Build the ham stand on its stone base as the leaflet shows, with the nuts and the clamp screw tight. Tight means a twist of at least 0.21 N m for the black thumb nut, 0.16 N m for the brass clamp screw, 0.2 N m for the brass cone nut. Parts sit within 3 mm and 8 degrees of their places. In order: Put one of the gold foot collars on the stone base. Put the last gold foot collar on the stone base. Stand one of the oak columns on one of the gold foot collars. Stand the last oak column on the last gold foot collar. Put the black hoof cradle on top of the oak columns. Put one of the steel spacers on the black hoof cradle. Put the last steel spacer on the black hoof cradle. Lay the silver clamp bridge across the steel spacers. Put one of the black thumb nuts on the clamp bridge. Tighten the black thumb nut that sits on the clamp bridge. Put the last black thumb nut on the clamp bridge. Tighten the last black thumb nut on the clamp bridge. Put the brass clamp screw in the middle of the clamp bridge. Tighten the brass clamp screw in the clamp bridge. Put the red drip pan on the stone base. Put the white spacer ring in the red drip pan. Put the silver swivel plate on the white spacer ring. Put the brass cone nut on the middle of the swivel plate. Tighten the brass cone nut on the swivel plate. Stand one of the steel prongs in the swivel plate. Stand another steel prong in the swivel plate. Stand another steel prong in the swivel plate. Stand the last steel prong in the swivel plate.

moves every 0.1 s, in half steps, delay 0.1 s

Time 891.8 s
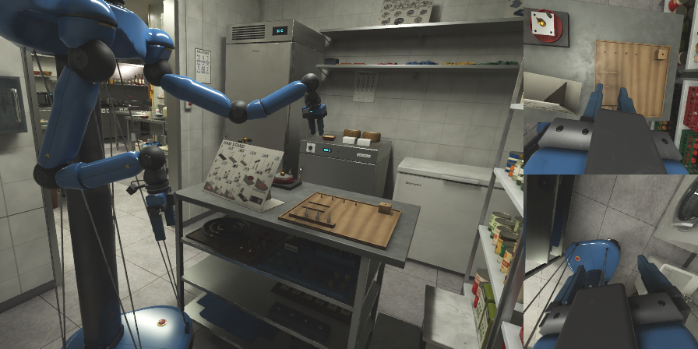C515 R429607464515599499498499400094e341566473 L565541588528592528577496436029e475520574

B522490513
B520491511
B518492510
B515493509
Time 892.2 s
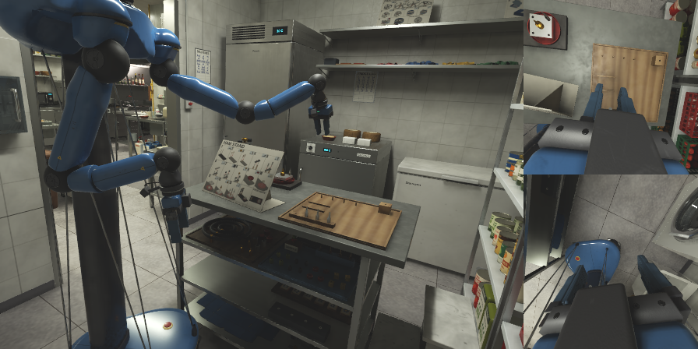C515 R441607461515599499502499400094e353566467 L571541590527592529579496439029e482520573

B512494507
B509496505
B507497504
B504498503
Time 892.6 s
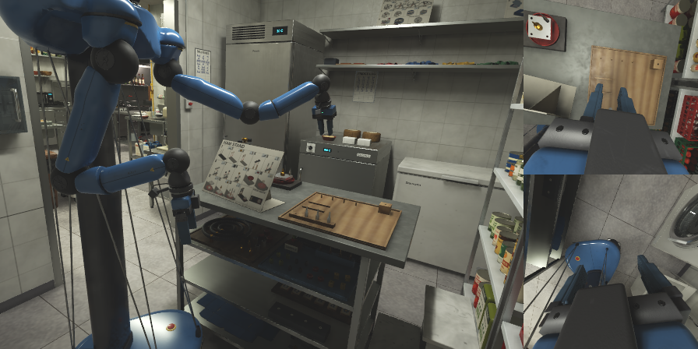C515 R447607460515599500504499400094e359566463 L575541591526592530580496441029e486520572

hold
hold
hold
hold
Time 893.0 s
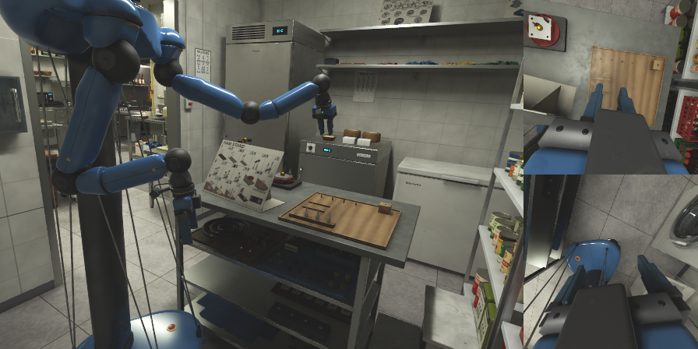C515 R447607460515599500504499400094e361566463 L575541592526592530581496441029e487520572

hold
hold
hold
L492522486500502500500
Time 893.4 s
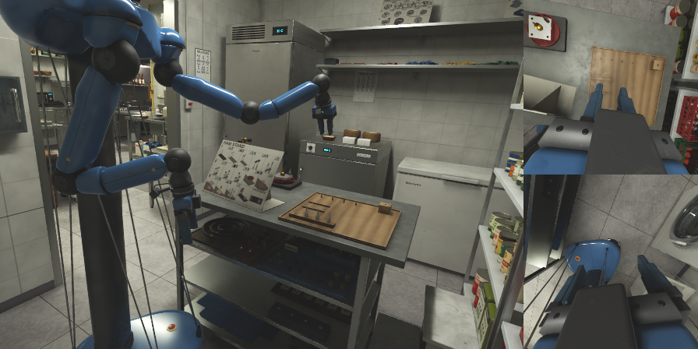C515 R447607460515599500504499400094e361566463 L575541592526592530581496441029e487520572

L483546468500504500500
L477564456502506500500
L475574448502506500500
L473582441502506502500
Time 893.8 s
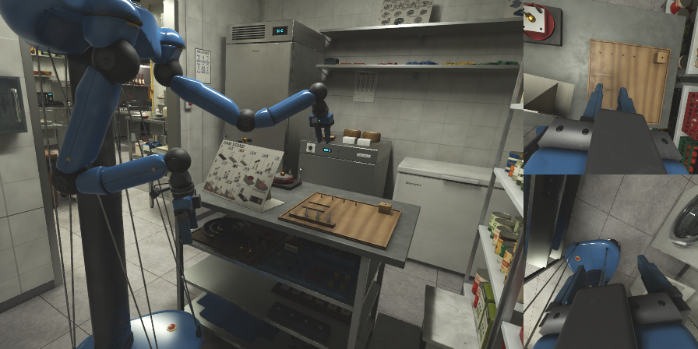C515 R447607460515599500504499400094e361566463 L571552584527592529579497438029e483528569

L473582441502506502500
L471584443502508500500
L471582443500508500500
L471582443500508502500
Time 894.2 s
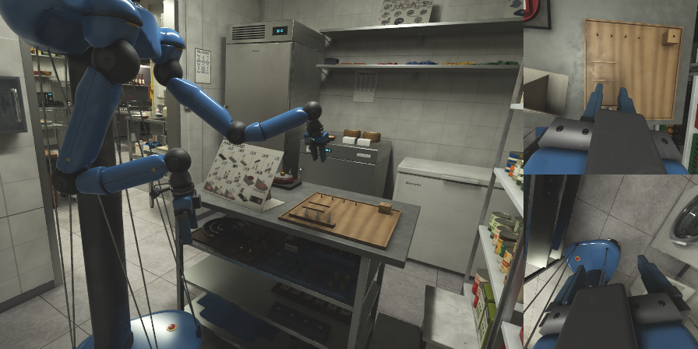C515 R447607460515599500504499400094e361566463 L565570572528591529575498434029e474540563

L471580443502508500500
L471582443502508500500
L473582443500508500500
L473580445500508500500
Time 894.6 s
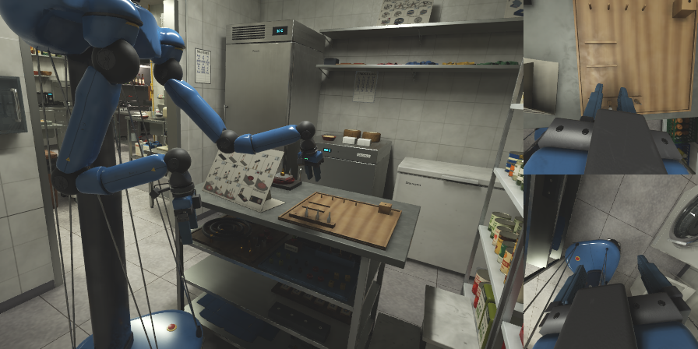C515 R447607460515599500504499400094e361566463 L559588559529591529571499430029e466549558

L475578450500508502500
L481568460500506502500
L485554472500504500500
L490540486
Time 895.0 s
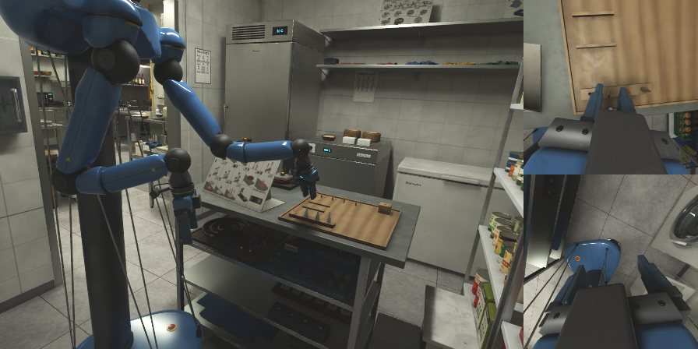C515 R447607460515599500504499400094e361566463 L554604549530591527568500426029e460554554

L496528494
hold
L500502500
hold
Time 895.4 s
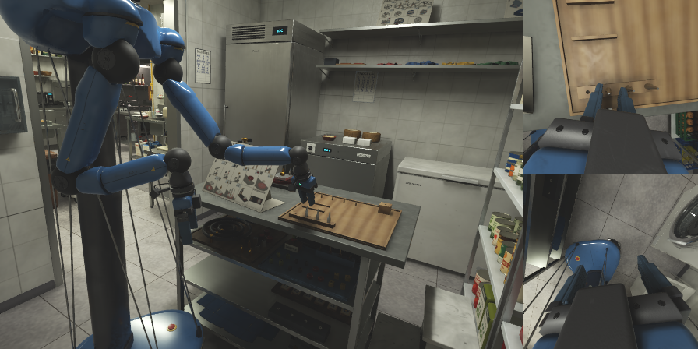C515 R447607460515599500504499400094e361566463 L553609548530591527567500426029e459555554

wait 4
L500518502
L500536502
L500540502
L500536500
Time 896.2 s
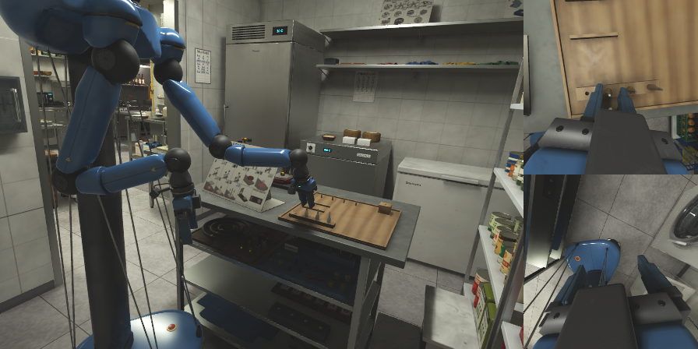C515 R447607460515599500504499400094e361566463 L553613548530591527567500426029e459555554

L500534500
L500530500
L498518500
L498506500
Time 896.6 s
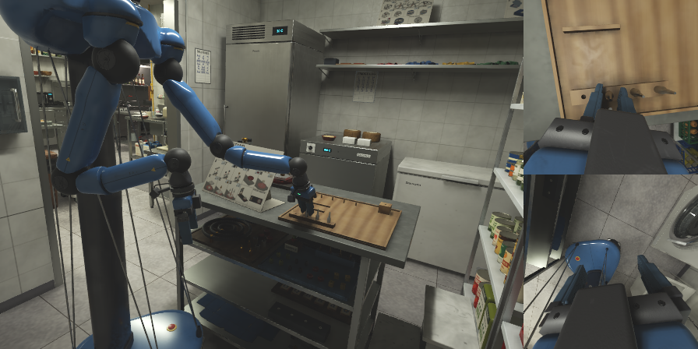C515 R447607460515599500504499400094e361566463 L553621548530591527567500426029e460554553

L498500500500502500500
L500500500
hold
hold
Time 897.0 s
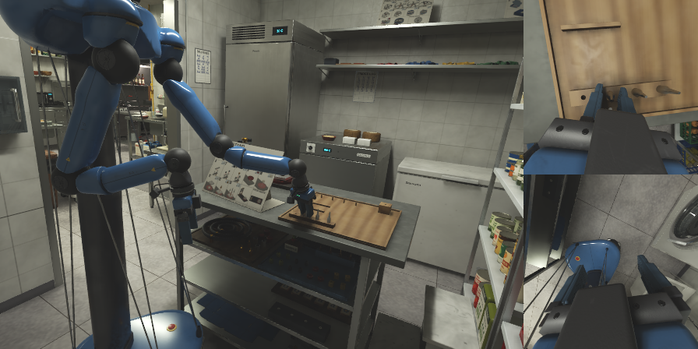C515 R447607460515599500504499400094e361566463 L553622548530591527567500425029e460554554

L498500500500500500470
hold
hold
hold
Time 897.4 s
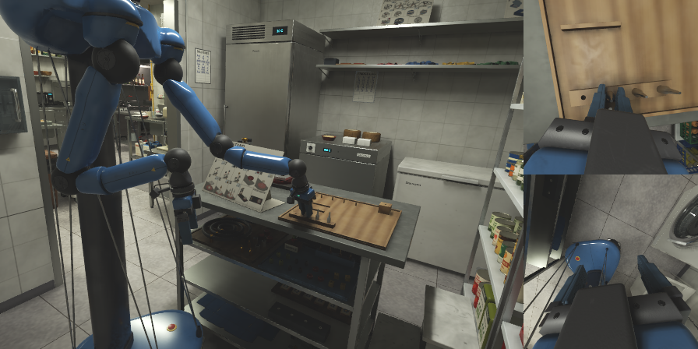C515 R447607460515599500504499400094e361566463 L553622548530591527567500425015e460554554

hold
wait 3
L502470502
L506442512500498500500
L517440542500492500500
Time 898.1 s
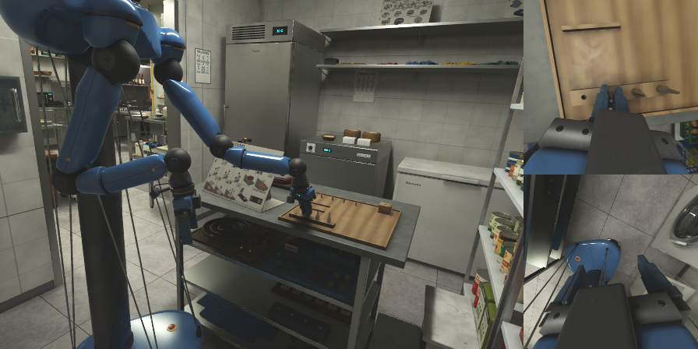C515 R447607460515599500504499400094e361566463 L553620548530591527567500425013e459554554

L531448575500488500500
L534452593500488500500
L532456597500488500500
L528456597500488500500
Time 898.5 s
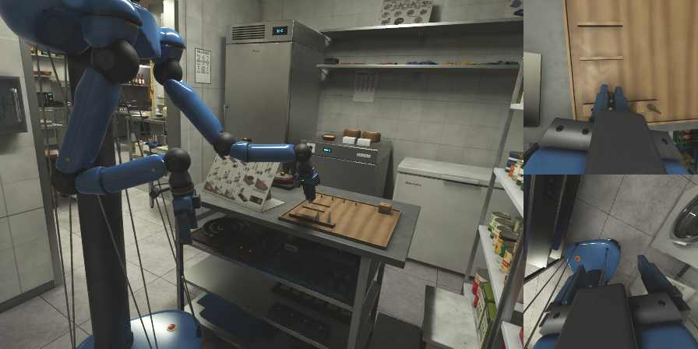C515 R447607460515599500504499400094e361566463 L559607562529591529572500430013e463552559

L522454594500488500500
L516454596500488500500
L514454598500488500500
L508456598500488500500
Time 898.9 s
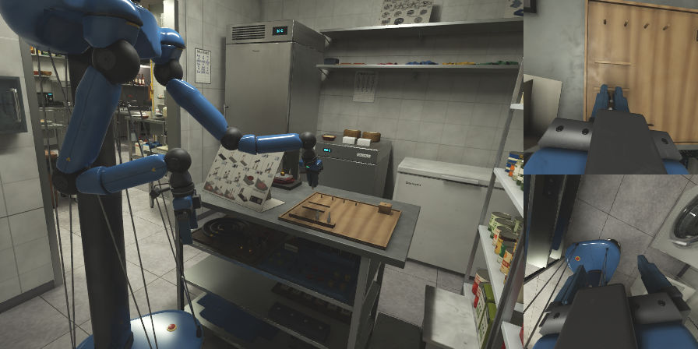C515 R447607460515599500504499400094e361566463 L564598584526592531578499437013e469547568

L506454598500490500500
L502454600500490500500
L496454600502488500500
L494454598502488498500
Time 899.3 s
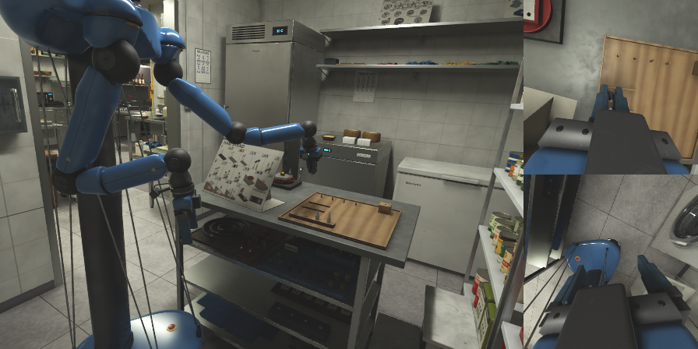C515 R447607460515599500504499400094e361566463 L566588606523592532583499444013e473542577

L490454596500490500500
L484454598500490500500
L480454598500488500500
L478454598500488500500
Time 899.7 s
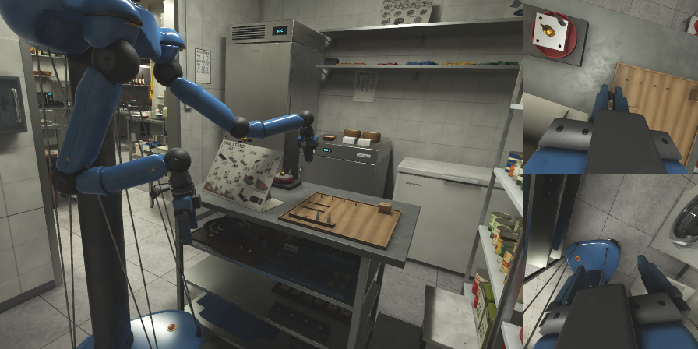C515 R447607460515599500504499400094e361566463 L564578627521592534587499451013e475537588

L474454596500490500500
L470456593500490498500
L468456587502490498500
L471464571502492500500
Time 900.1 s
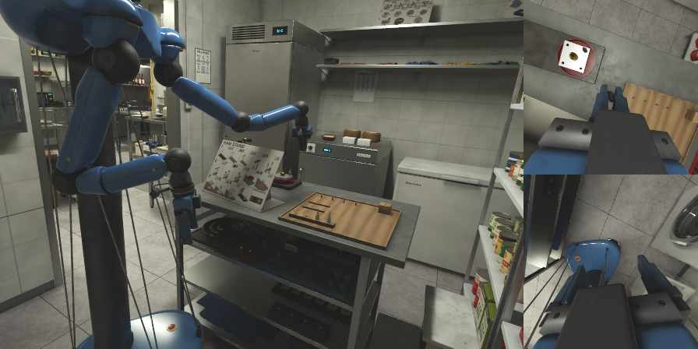C515 R447607460515599500504499400094e361566463 L558568649518592536591498458013e475532598

L479472554500494500500
L489484528
L496494508
hold
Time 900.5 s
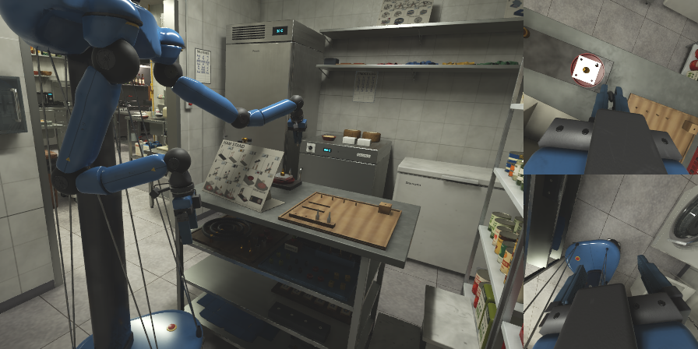C515 R447607460515599500504499400094e361566463 L554562661517592537593498463013e474529605

hold
hold
hold
B497501499
B491504496
